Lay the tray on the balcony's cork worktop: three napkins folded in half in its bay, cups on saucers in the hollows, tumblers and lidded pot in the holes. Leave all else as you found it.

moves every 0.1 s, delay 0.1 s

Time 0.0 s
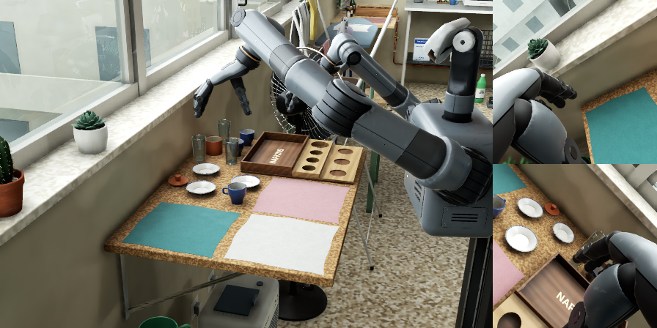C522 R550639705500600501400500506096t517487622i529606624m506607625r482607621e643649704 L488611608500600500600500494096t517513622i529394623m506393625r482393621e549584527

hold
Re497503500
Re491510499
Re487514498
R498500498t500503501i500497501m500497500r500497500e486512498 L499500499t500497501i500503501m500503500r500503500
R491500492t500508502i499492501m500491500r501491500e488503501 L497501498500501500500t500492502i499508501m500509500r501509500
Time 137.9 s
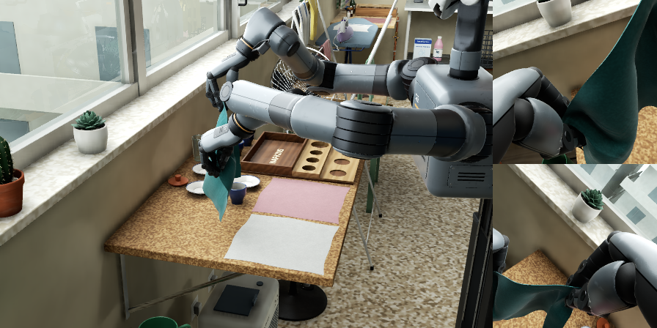C522 R487607610500600493400500501000t515544624i524552625m506554625r487548621e558607676 L485639584501595532600500497000t516459624i524451625m506453625r487452621e552582490

R496498501 L500514514506499500500
R497498501 L501512513505499500500
R498499500 L501509510504499500500
R498499500 L501506507
L500503503501499501500
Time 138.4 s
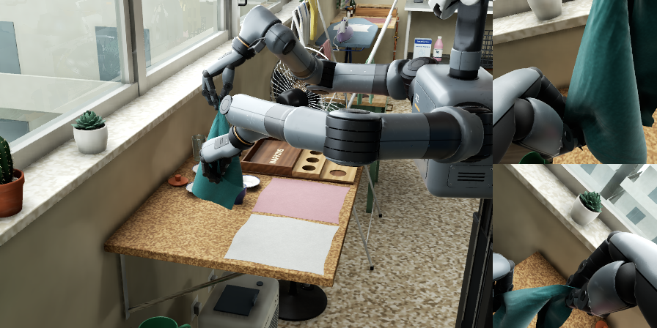C522 R485606610500600493400500500000t515544624i524552625m506554625r487548621e557607675 L485647592501591541600500499000t516459624i524451625m506453625r487452621e548587493

hold
L501500500501500500500
hold
hold
hold
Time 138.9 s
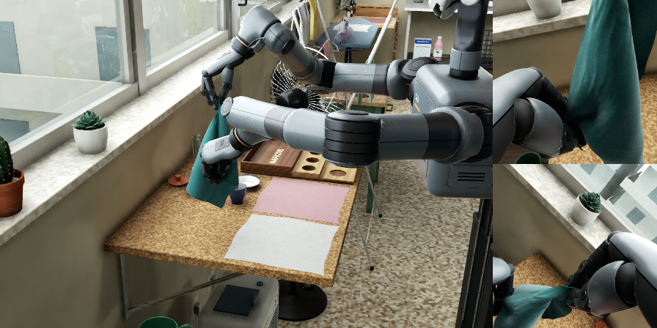C522 R485606610500600493400500501000t515544624i524552625m506554625r487548621e557607675 L485647592500591542600500499000t516459624i524451625m506453625r487452621e548587493

hold
hold
R501500500500499500500
Lt505471486i499517492m500506496r500498500
Lt503488494i500503498m500492501r499490501
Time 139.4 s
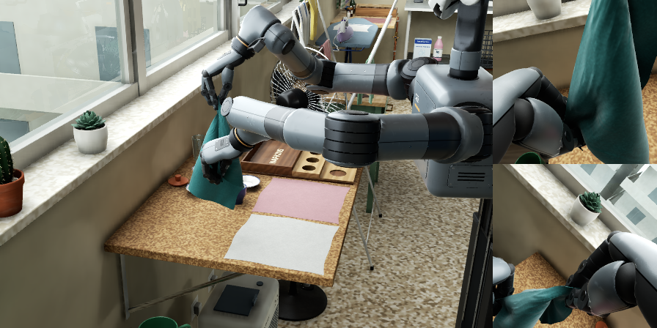C522 R485606610500600493400500500000t515544624i524552625m506554625r487548621e557607675 L485647592500591542600500499000t516459624i524451625m506453625r487452621e548587493

Lt501510499i501485500m500481500r499485500
Lt501518500i502480500m500479501r498483500
Lt501522501i502480500m500483500r499489499
Lt500514501i501488500m500490500r499491500
Lt500504500i500496500m500496499
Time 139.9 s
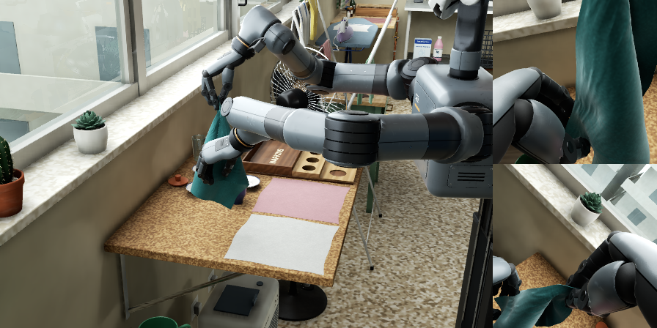C522 R485606610500600493400500500000t515544624i524552625m506554625r487548621e557607675 L485647592500591542600500499029t517476623i526430625m506432625r486434621e548587493

hold
Li500501500r500498500
hold
hold
hold
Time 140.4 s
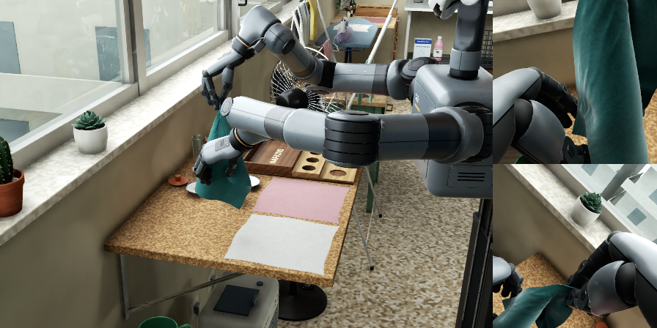C522 R485606610500600493400500500000t515544624i524552625m506554625r487548621e557607675 L485647592500591542600500499032t517477623i526429625m506429624r485429621e548587493

hold
hold
hold
hold
hold
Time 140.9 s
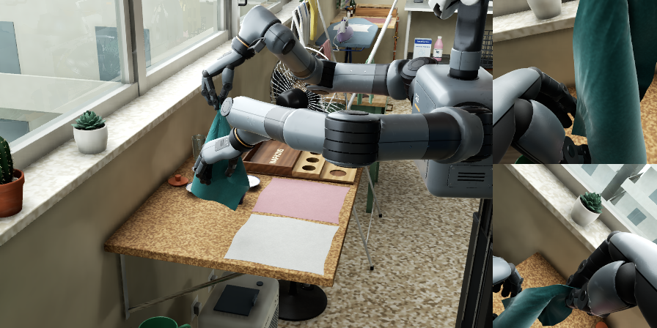C522 R485606610500600493400500500000t515544624i524552625m506554625r487548621e557607675 L485647592500591542600500499032t517477623i526429625m506429624r485429621e548587493

hold
hold
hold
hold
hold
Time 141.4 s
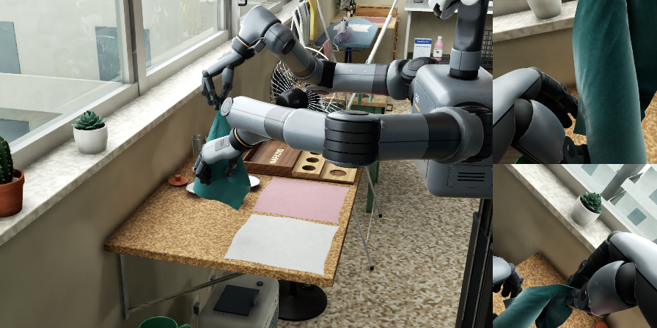C522 R485606610500600493400500500000t515544624i524552625m506554625r487548621e557607675 L485647592500591542600500499032t517477623i526429625m506429624r485429621e548587493

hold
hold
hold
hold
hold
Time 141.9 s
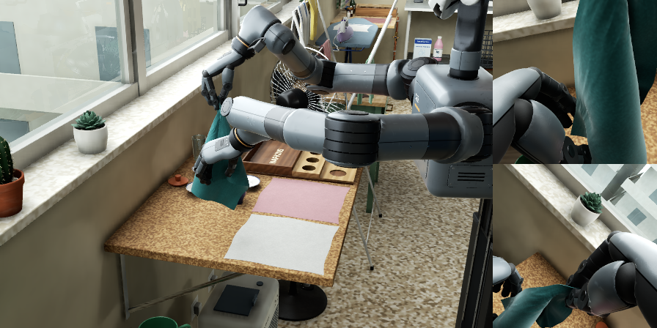C522 R485606610500600493400500500000t515544624i524552625m506554625r487548621e557607675 L485647592500591542600500499032t517477623i526429625m506429624r485429621e548587493

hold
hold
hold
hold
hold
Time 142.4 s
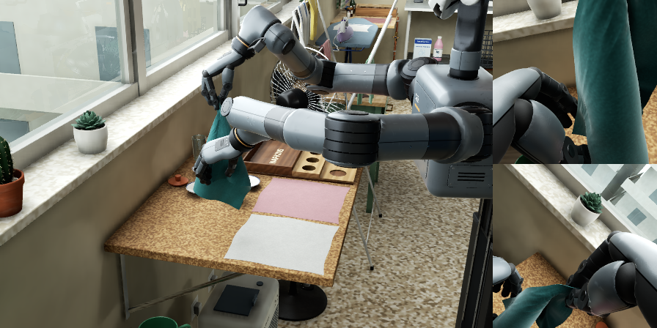C522 R485606610500600493400500500000t515544624i524552625m506554625r487548621e557607675 L485647592500591542600500499032t517477623i526429625m506429624r485429621e548587493

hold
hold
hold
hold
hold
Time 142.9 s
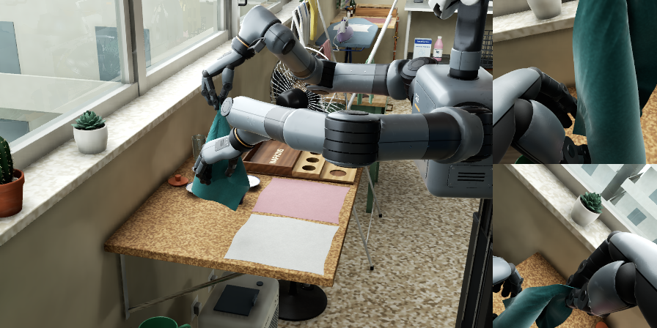C522 R485606610500600493400500500000t515544624i524552625m506554625r487548621e557607675 L485647592500591542600500499032t517477623i526429625m506429624r485429621e548587493

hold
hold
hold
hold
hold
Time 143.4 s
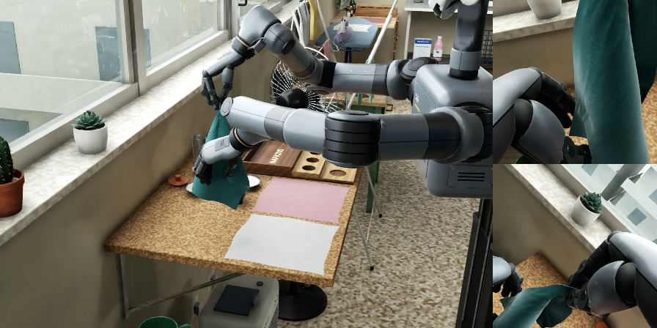C522 R485606610500600493400500500000t515544624i524552625m506554625r487548621e557607675 L485647592500591542600500499032t517477623i526429625m506429624r485429621e548587493

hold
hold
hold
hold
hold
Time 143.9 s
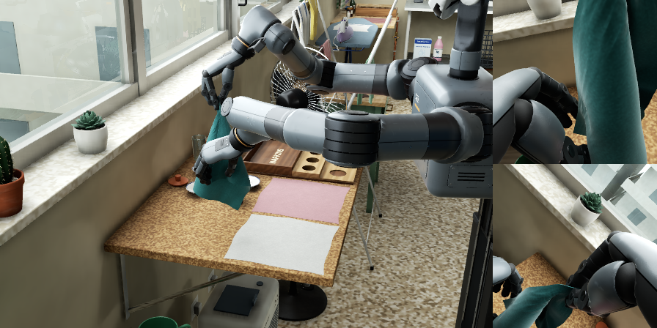C522 R485606610500600493400500500000t515544624i524552625m506554625r487548621e557607675 L485647592500591542600500499032t517477623i526429625m506429624r485429621e548587493

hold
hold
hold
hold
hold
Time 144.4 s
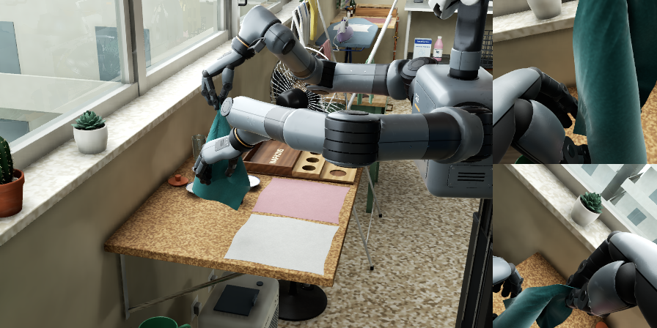C522 R485606610500600493400500500000t515544624i524552625m506554625r487548621e557607675 L485647592500591542600500499032t517477623i526429625m506429624r485429621e548587493

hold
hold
L499500500502501500500
L499500499505503499500
L499500498508504499500
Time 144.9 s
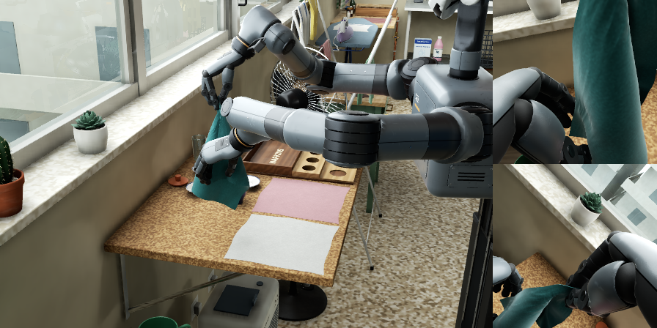C522 R485606610500600493400500500000t515544624i524552625m506554625r487548621e557607675 L485647593501590544600500498032t517477623i526429625m506429624r485429621e549588492

L498500498510505499500
L498500499510506498500
L498499500511506498500
L498499501511506499500
L498500500511506499500
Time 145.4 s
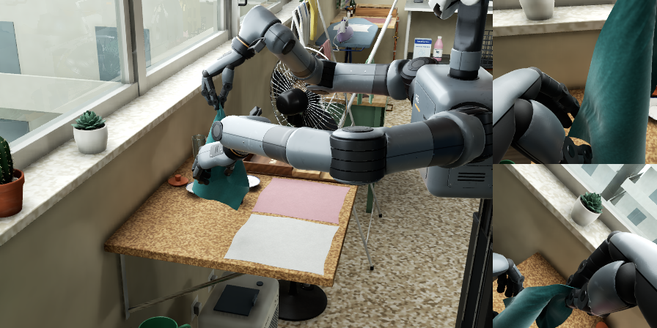C522 R485606610500600493400500500000t515544624i524552625m506554625r487548621e557607675 L484646593508580559599499488032t517477623i526429625m506429624r485429621e552595487

L498500500512506499500
L498501500512506498500
L498501501511506498500
L498501502511506497500
L499501503511506497500
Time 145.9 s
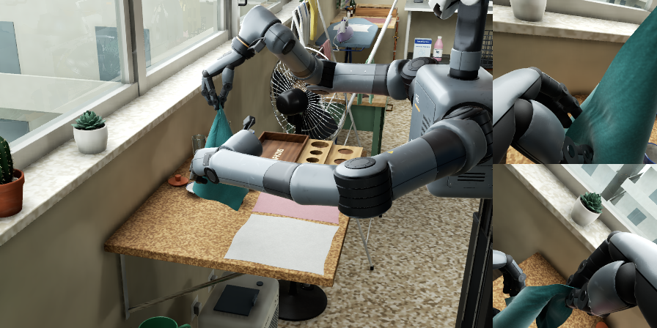C522 R485606610500600493400500500000t515544624i524552625m506554625r487548621e557607675 L483646594518566573597499476032t517477623i526429625m506429624r485429621e554611485

L499501503511506497500
L499501503510506496500
L499501503510506496500
L499500504510505497500e506534515
L500501504509504498500e510542521
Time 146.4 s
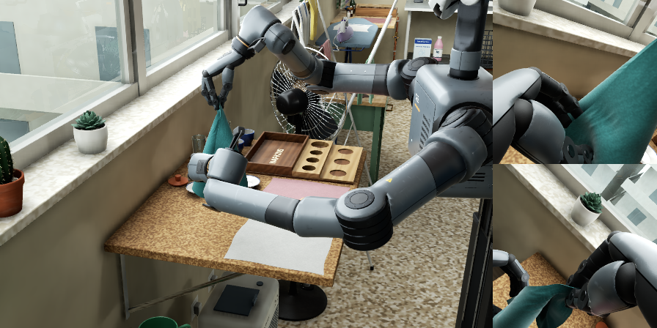C522 R485606610500600493400500500000t515544624i524552625m506554625r487548621e557607675 L483646596531549581594499465032t517477623i526429625m506429624r485429621e557629490

L500501502506503498500e510538522
L500501501504502498500e508528519
hold
R500499500 L500500500
hold
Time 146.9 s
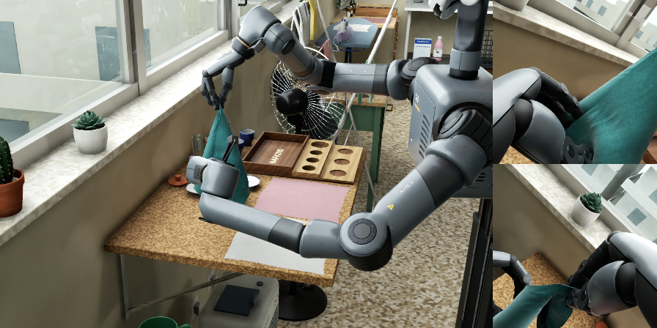C522 R485606610500600493400500500000t515544624i524552625m506554625r487548621e557607675 L483646597535541584592499461032t517477623i526429625m506429624r485429621e560641498

hold
hold
hold
hold
hold
hold
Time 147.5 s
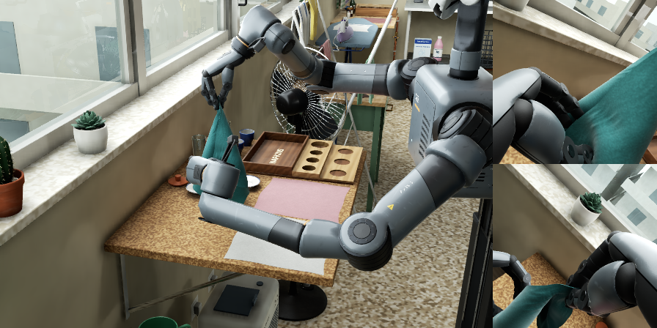C522 R485606610500600493400500500000t515544624i524552625m506554625r487548621e557607675 L483646597535541584592499461032t517477623i526429625m506429624r485429621e560640497

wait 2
L500500501t500496500i500505500m500504500r501506500
hold
L500501502t500496500i500505500m500504500
L500501502t500496500i500505500m500504500r501506500
L500501502i500505500m500504500r501506500
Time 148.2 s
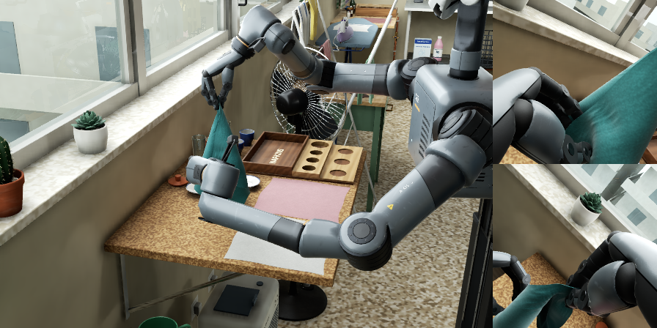C522 R485606610500600493400500500000t515544624i524552625m506554625r487548621e557607675 L483646597535541584592499461023t517473623i525434625m506433624r486435621e560641498

L499500502t500497500i500505500m500504500r501506500
Lt500497500i499505500m500504500r501506499
Lt500496500i499505500m500504500r501506500
Lt500496500i499506500m500504500r501506500
Lt500496500i499506499m500504500r500505500
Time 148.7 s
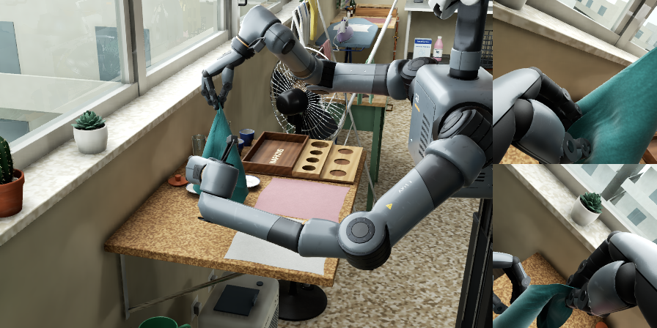C522 R485606610500600493400500500000t515544624i524552625m506554625r487548621e557607675 L482646598535541584592499461011t517468623i524442625m506439624r487444621e559640499

Lt500496500i499506499m500504500r501506500
Lt500496500i499506500m500504500r501506500
Lt500496500m500504500
Lt500496500i500504499m500504500
Lt500495500i500504499m500505500
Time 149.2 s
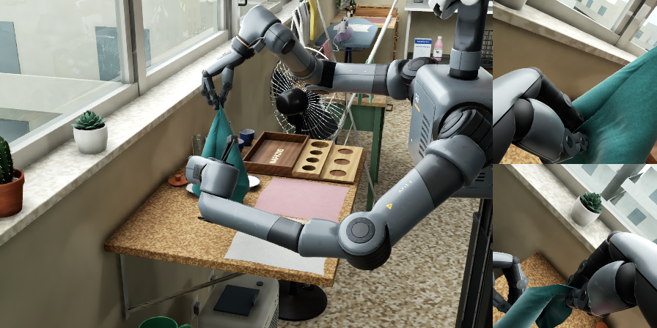C522 R485606610500600493400500500000t515544624i524552625m506554625r487548621e557607675 L482646598535541584592499461000t517464624i524449625m506445624r487452621e559640498

Lt500494500m500505500
Lt500493499m500505500
Lt500494499i500502499m500503500
Lt502483495i499509497m500504498
Lt504471488i499516493m500508496
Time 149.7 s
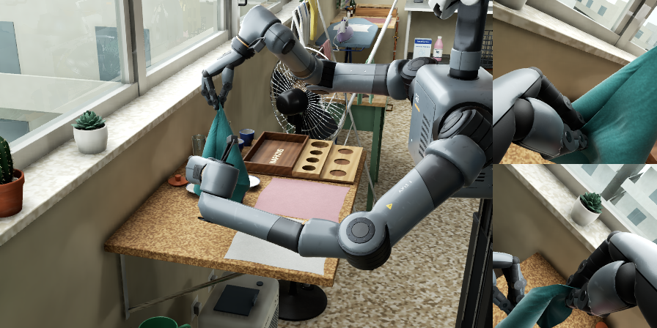C522 R485606610500600493400500500000t515544624i524552625m506554625r487548621e557607675 L482646598535541584592499461000t516463625i524450625m506450625r487453621e559640498

Lt506462481i498521490m500511494
L501500500
hold
hold
L499501500500500500500
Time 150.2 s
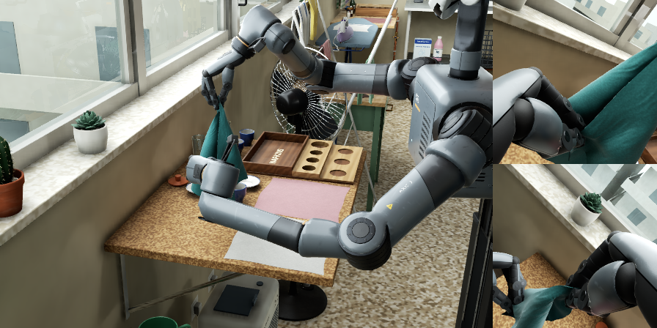C522 R485606610500600493400500500000t515544624i524552625m506554625r487548621e557607675 L483646598535541584592500461000t514459624i523453624m506450625r487453621e560641498

hold
hold
hold
hold
hold
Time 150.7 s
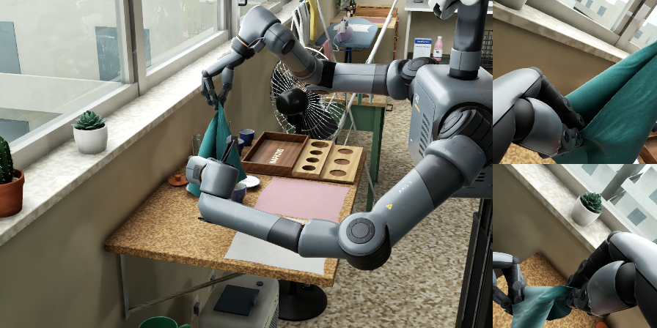C522 R485606610500600493400500500000t515544624i524552625m506554625r487548621e557607675 L483646598536541584592500461000t513458623i523454624m506448626r487453621e559641499

hold
hold
hold
hold
hold
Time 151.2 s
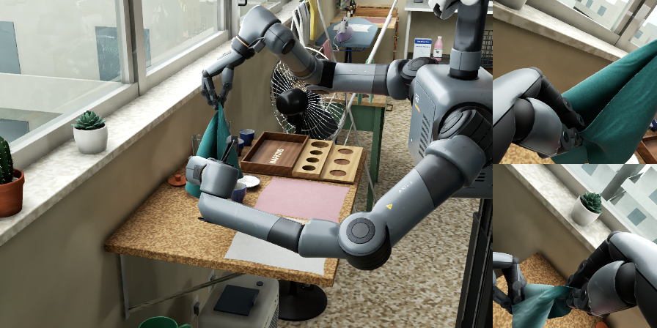C522 R485606610500600493400500500000t515544624i524552625m506554625r487548621e557607675 L483646598536541584592500461000t512457623i523455623m506448626r487453621e559641499

hold
R501501500 L502498498498500501500
R503501500 L504494495495499501500
R506501500 L505490492492498502500
R507502500 L507487490491497503500
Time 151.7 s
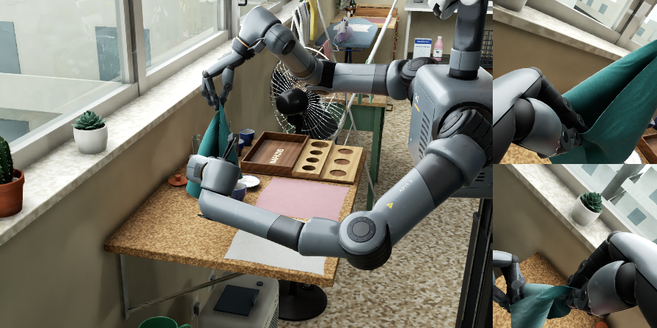C522 R486607610500600493400500500000t515544624i524552625m506554625r487548621e557607676 L484645596534546582593499462000t511457623i523455623m506447626r487453621e559637494

R507503500e503499505 L507486489490497503500e499480482
R507502500 L507486490489498503500
R507502500 L507486490489498503500
R507503500 L507487490489497503500
R507503499 L507487490489497503500m500514492
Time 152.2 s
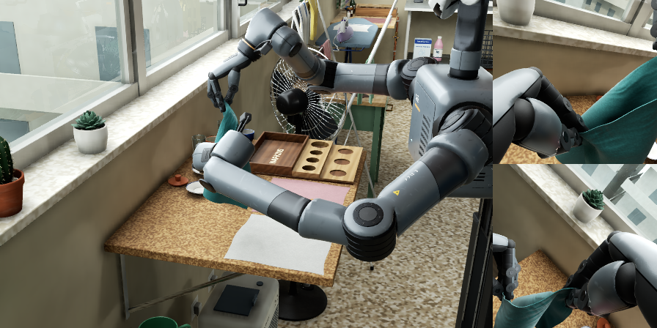C522 R489608610500600493400500500000t515544624i524552625m506554625r487548621e559608678 L487638590527563573595497468000t511457623i523455623m506447627r487453621e558624485

R507503500500501499500 L508487490489498503500t510469484
R507502500 L508486490489498503500
R507502500500500500500 L507486491489498503500
R507503500 L507487491489498502500
R507503500 L507487490489497502500
